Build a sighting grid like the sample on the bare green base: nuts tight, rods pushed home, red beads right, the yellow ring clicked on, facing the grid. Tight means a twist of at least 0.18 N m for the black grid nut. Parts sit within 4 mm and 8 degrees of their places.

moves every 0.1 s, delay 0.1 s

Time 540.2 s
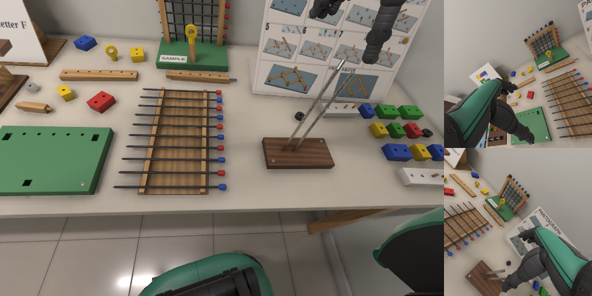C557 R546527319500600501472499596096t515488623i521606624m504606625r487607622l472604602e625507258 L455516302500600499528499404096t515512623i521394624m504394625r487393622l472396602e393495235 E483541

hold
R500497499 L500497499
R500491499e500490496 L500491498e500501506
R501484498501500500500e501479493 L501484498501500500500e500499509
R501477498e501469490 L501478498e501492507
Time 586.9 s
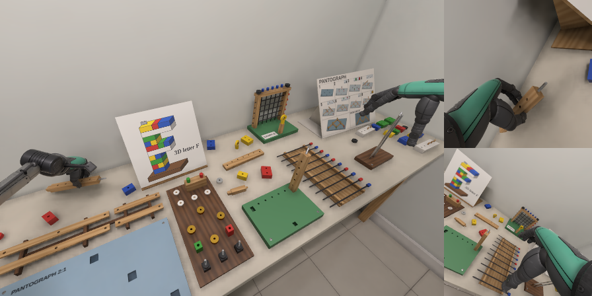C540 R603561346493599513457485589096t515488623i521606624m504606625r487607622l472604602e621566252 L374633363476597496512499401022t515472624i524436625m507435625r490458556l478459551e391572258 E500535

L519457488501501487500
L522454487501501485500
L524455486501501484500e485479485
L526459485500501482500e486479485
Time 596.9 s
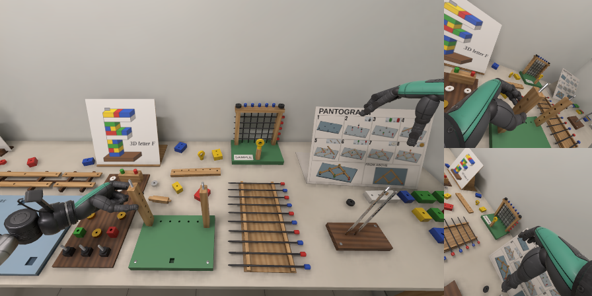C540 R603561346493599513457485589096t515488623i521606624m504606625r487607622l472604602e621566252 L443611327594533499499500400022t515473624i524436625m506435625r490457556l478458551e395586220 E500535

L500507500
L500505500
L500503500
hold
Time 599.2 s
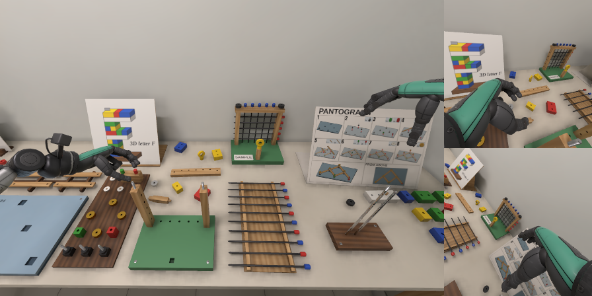C540 R603561346494599513457485589096t515488623i521606624m504606625r487607622l472604602e621566252 L435604350566575499500499400046t515484624i524423625m506423625r490459565l479462559e385570244 E500535

L539503539500499520500
L542508537500499519500
L545514534500499519500
L546520531500499518500
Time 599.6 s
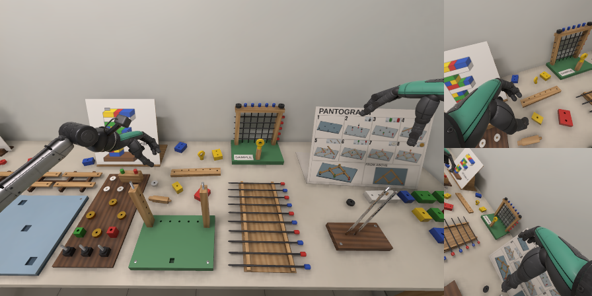C540 R603561346494599513457485589096t515488623i521606624m504606625r487607622l472604602e621566252 L448606366544590499502498400046t515484624i524423625m506423625r490459566l479462559e396574264 E500535

L546526527501500517500
L546531522501500516500
L546534519500500515500
L545536518500499513500
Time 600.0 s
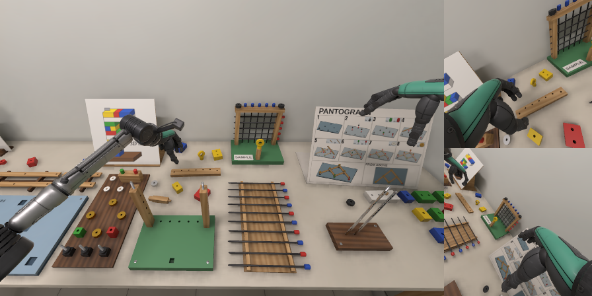C540 R603561346494599513457485589096t515488623i521606624m504606625r487607622l472604602e621566252 L465616378520598500503499400046t515484624i524423625m506423625r490459566l479462559e413577279 E500535

L542538516500499512500
L536538513500500511500
L524533507500500507500
L513528502500500503500
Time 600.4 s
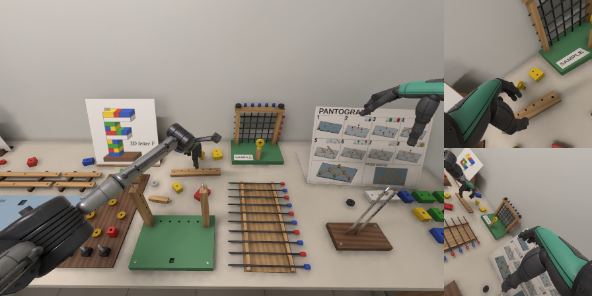C540 R603561346494599513457485589096t515488623i521606624m504606625r487607622l472604602e621566252 L480630385503600500504500400046t515484624i524423625m506423625r490459566l479462559e434577288 E500535

L505519499
L502511499
L501505499
hold
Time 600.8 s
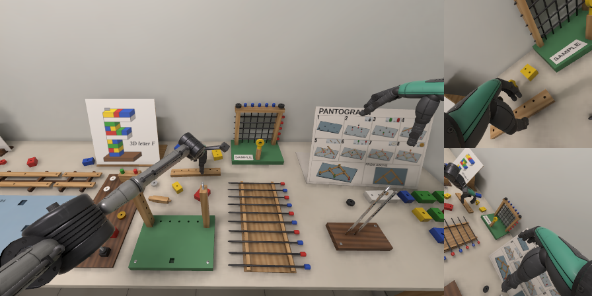C540 R603561346493599513457485589096t515488623i521606624m504606625r487607622l472604602e621566252 L483638386500600500504500400046t515484624i524423625m506423625r490459566l479462559e441577289 E500535

hold
hold
L500500500
hold
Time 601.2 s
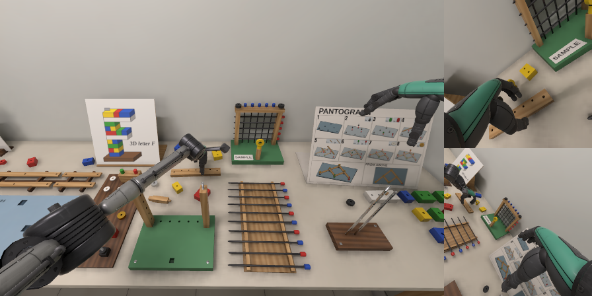C540 R603561346493599513457485589096t515488623i521606624m504606625r487607622l472604602e621566252 L483639386500600500504500400046t515484624i524423625m506423625r490459566l479462559e441577289 E500535

hold
hold
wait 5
L500503499
L499507499500500501500
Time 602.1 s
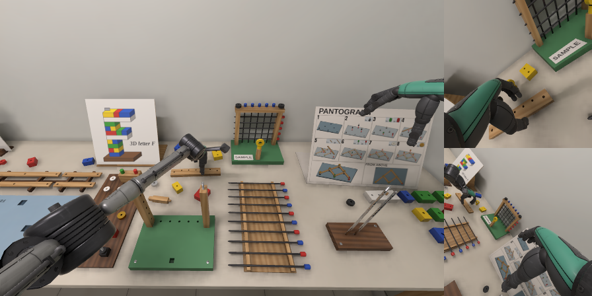C540 R603561346493599513457485589096t515488623i521606624m504606625r487607622l472604602e621566252 L484639386500600500504500400046t515484624i524423625m506423625r490459566l479462559e441577289 E500535

L499509499
L500509499
L500509499
L500509500
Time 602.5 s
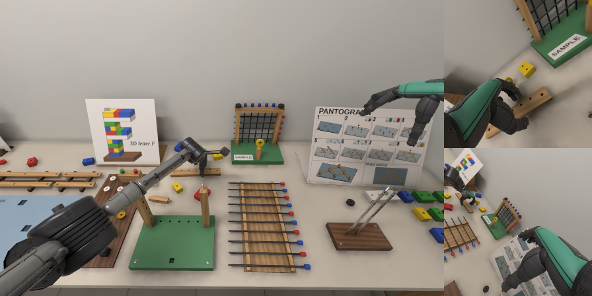C540 R603561346493599513457485589096t515488623i521606624m504606625r487607622l472604602e621566252 L483643385499600500504500400046t515484624i524423625m506423625r490459566l479462559e442578288 E500535

L500507500
hold
L500501500
L500500500
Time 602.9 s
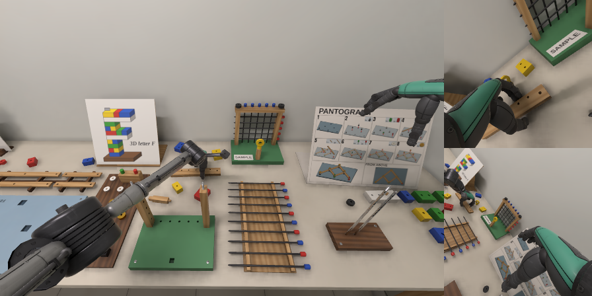C540 R603561346493599513457485589096t515488623i521606624m504606625r487607622l472604602e621566252 L483645385499600500504500400046t515484624i524423625m506423625r490459566l479462559e443578288 E500535

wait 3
Lt500497500i500503500m500502500
Lt500495500i500505500m500505500
hold
Lt500495500i500505500m500505500
Lt500496500i500505500m500505500
